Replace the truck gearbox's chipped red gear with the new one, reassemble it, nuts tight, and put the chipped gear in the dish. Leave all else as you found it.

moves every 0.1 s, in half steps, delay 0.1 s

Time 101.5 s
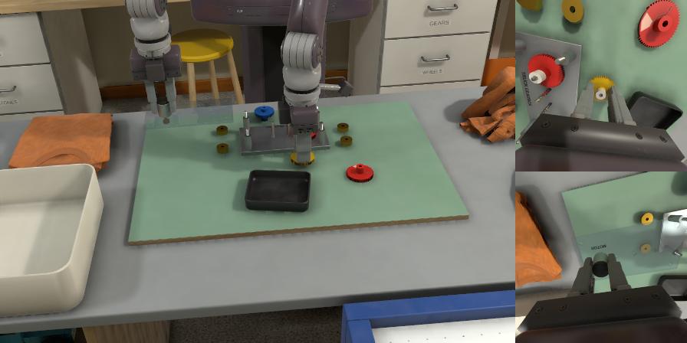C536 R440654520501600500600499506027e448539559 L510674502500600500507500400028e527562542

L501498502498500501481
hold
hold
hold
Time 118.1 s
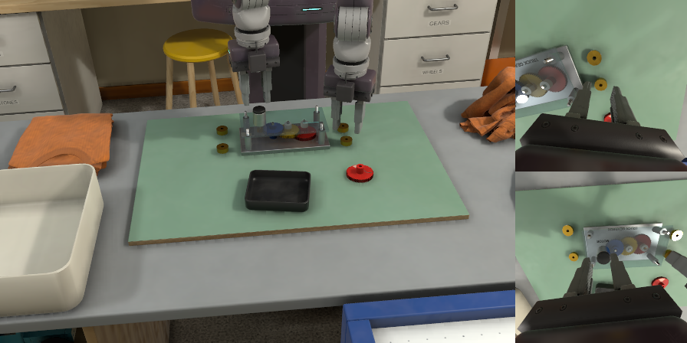C536 R486653525501600499597500524036e474538563 L535668518500600500594500467036e542549549

R433544533503472501500 L498498501500478500500
R435556532501472502500 L498500501500478500500
R439556531500472500500 L501500502498476501500
R453546524500472500500 L501500502498476501500
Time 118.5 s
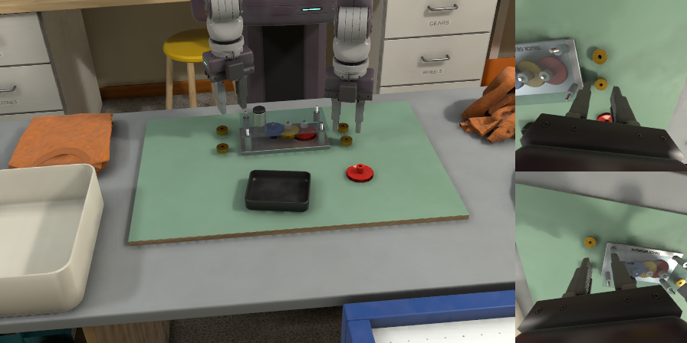C536 R472664531501600500590499544036e467542559 L535669518499600499599501484036e542549549

R472534517498472501500 L501498502500478500500
R488520509498480501500 L501498502500484500500
L501498502500492500500
R500500500501498502500
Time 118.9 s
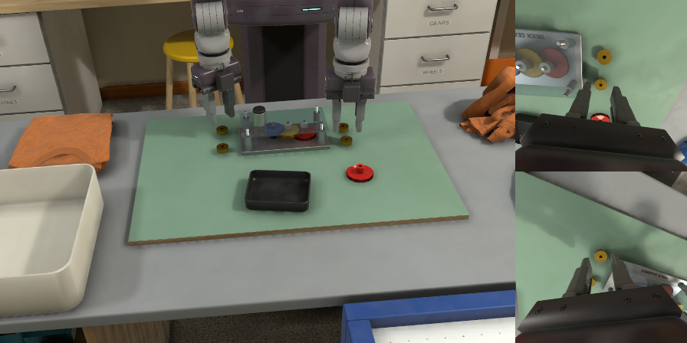C536 R468669533501600500583499556036e465546556 L535669518499600499600501496036e542549549

hold
hold
hold
R501514502500460500500 L500516500500460500500
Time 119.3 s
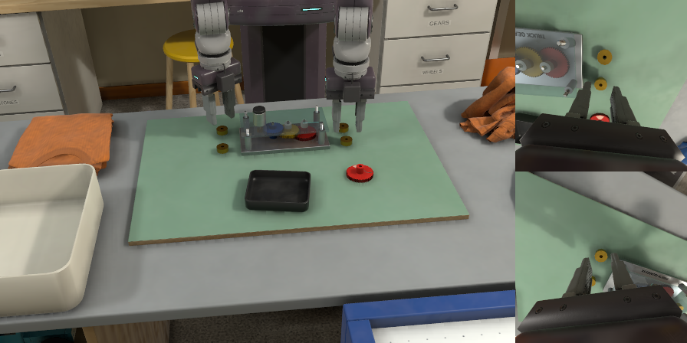C536 R468669533500600500583500556036e465546556 L535669518499600499600501496036e542549549

R500530500499426498500 L499532498500426500500
R501538497497436499500 L499538498500436500500
R500534500498464501500 L498532501499464498500
R501520502500484500500 L500520504499484498500
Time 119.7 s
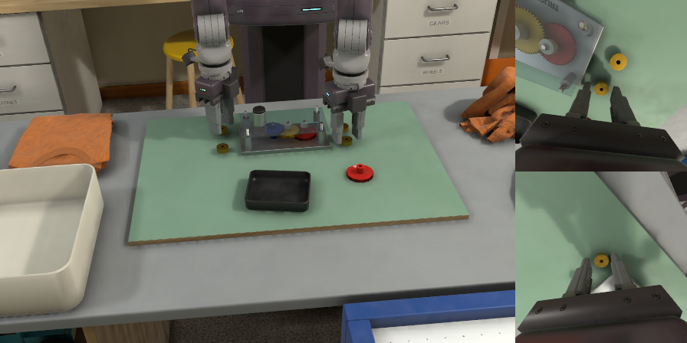C536 R468677533500600500553500585036e466552552 L535676517500600500593500537036e541555545

R501506502500496500483 L499506503498496501483
hold
L501498502
hold
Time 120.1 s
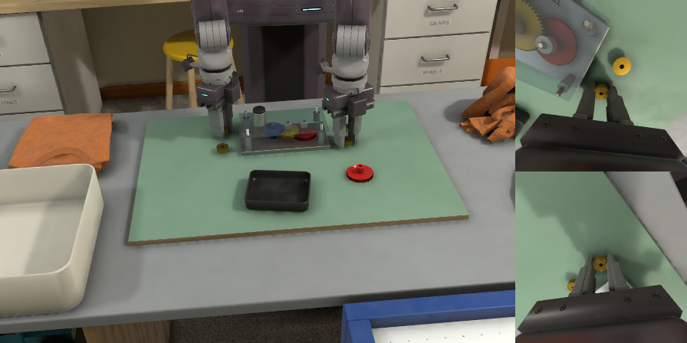C536 R468678533500600500551500586023e466553552 L535677517500600499592501538023e541556545

R501496502500498500500 L501496502500498500500
R501488502500486500500 L501488502500486500500
R499476503500468500500 L501476502500470500500
R499464503500436500500 L501464502500438500500
R501454502499406498500 L499452503500406500500
